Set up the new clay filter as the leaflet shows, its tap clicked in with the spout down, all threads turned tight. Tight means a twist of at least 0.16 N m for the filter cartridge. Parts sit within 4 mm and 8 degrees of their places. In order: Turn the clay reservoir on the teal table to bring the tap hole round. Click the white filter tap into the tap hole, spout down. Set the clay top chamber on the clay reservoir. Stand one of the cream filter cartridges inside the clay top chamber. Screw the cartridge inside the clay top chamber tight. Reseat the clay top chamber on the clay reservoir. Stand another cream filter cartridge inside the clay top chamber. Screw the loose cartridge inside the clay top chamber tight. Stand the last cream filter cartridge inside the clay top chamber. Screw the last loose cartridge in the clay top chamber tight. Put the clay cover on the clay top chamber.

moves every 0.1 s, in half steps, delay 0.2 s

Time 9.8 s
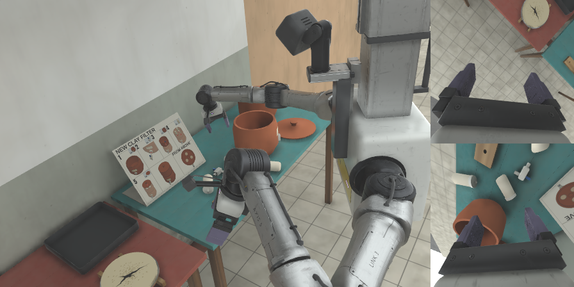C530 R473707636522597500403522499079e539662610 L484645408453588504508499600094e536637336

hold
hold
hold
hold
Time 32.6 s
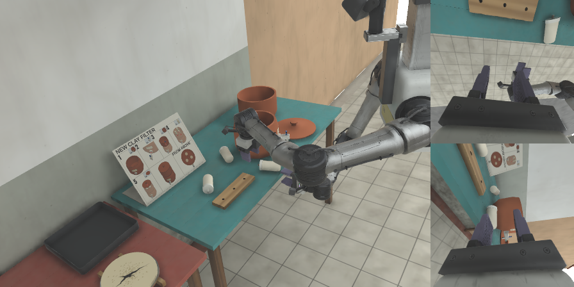C530 R543743580423501564499400500042e624739620 L510702562501599517565486575046e553666489

B495494544
B496496534
B498496524
B499498513
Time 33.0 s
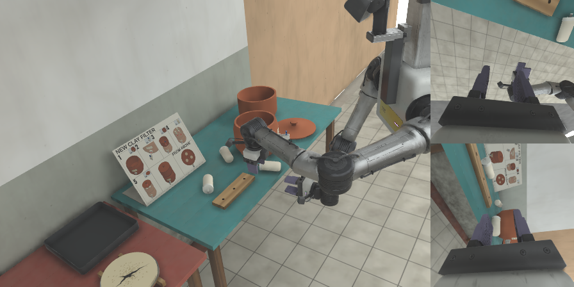C530 R544743566415501552499400500042e618739616 L514702543499599517553486583046e568666476

hold
hold
hold
hold
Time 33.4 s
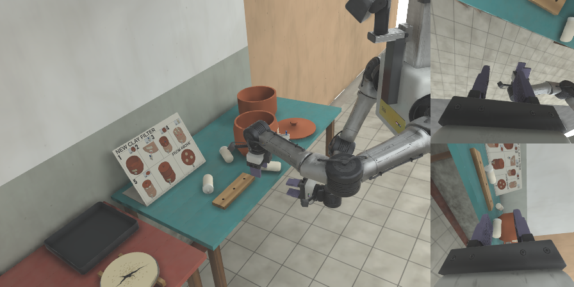C530 R545743562413501550499400500042e616739614 L516702538498599517550486585046e573666472

hold
hold
hold
R503492516
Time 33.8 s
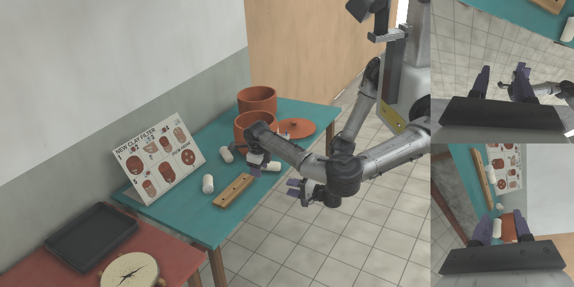C530 R545743562413501550499400500042e616739614 L516702538498599517550486585046e573666472

R502480537
R503466570
R503454598e524512586
R501446618499500498500e531508598
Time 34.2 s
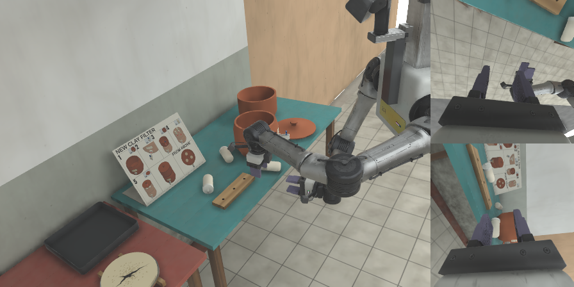C530 R545741567413501549499400500042e616739618 L516702538498599517550486585046e573666472

R500446624495502497500e524498602
R495448623484502487500e515488601
R490454624474502475500e513486592
R489460625464504465500e512482581
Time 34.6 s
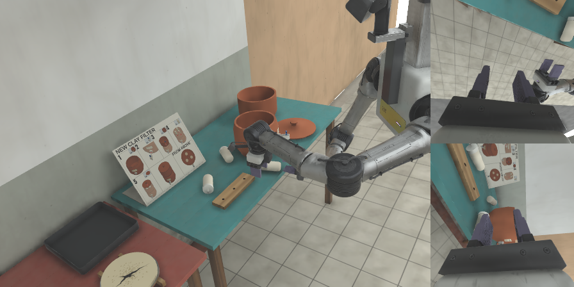C530 R545729594413508549494400506042e622739642 L516702538498599517550486585046e573666472

R489466625457506460500
R488468624456508459500
R488470624456510456500
R488472624458510455500
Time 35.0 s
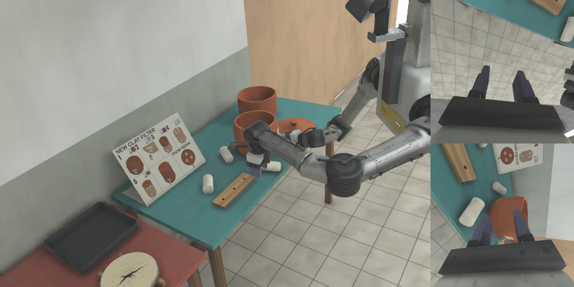C530 R543722616420539546472409530042e623736655 L516702538498599517550486585046e573666472

R489474625458512455500e476464553
R489476625458514455500e471458552
R489478625460516455500e467454548
R491482621462516454500e472428580
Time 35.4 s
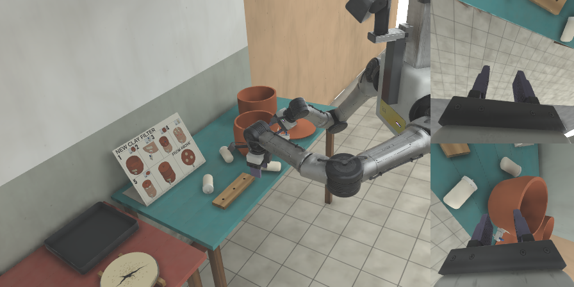C530 R541716645445577532449439560042e620729668 L516702538498599517550486585046e573667472

R493484617465516454500e480398612
R496484625468516454500e489384613
R499486628469516453500e493388593
R499490625473514460500e502390581
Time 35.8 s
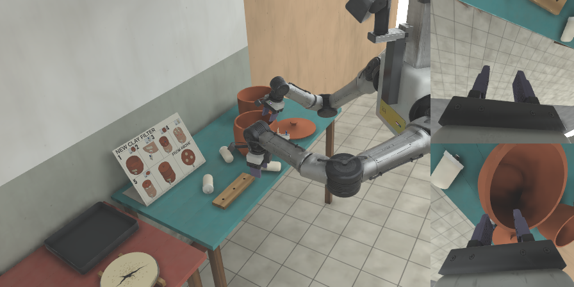C530 R539712667473595516442471576042e616716682 L516702538498599517550486585046e573666472

R499494625482510471500e509392571
R500498632490506485500e519398562
R502504635e524416548
R505510636499502498500e518444529
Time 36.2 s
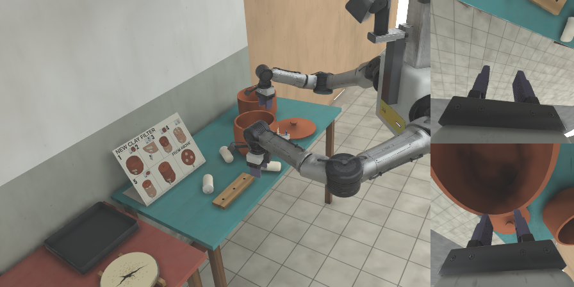C530 R539710694499600501446499584042e616693699 L516702538498599517550486585046e573667472

R510518632
R514524628
R519530627
R526536623
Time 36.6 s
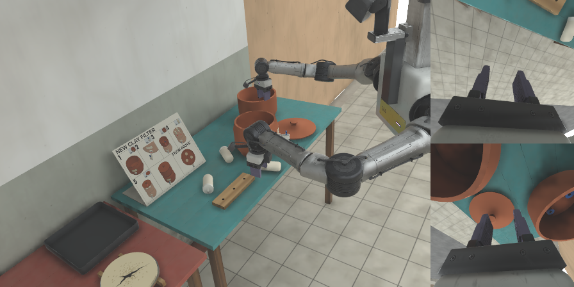C530 R541713722501600499447501585042e619680706 L516702538498599517550486585046e573666472

R531542617503498500500
R529540592
R522532565
R509520534
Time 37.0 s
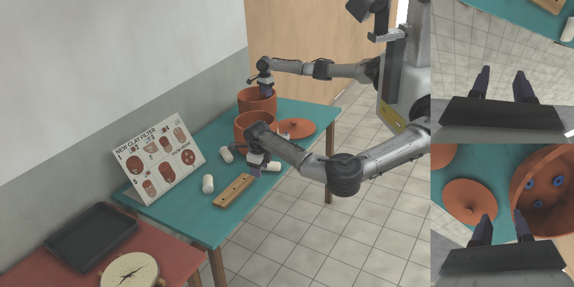C530 R547719747500600499447501585042e617678706 L516702538498599517550486585046e573666472

R500510510
hold
hold
hold
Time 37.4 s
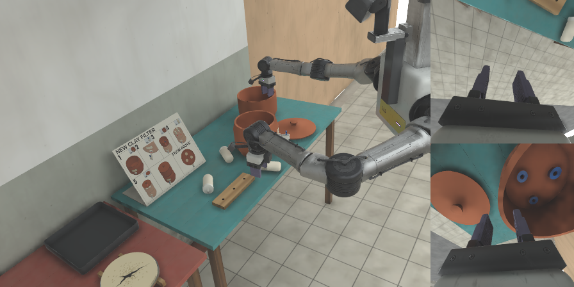C530 R549723754500600499447500585042e614677704 L516702538498599517550486585046e573666472

hold
R500516500
R500534500
R502558499
R500572497
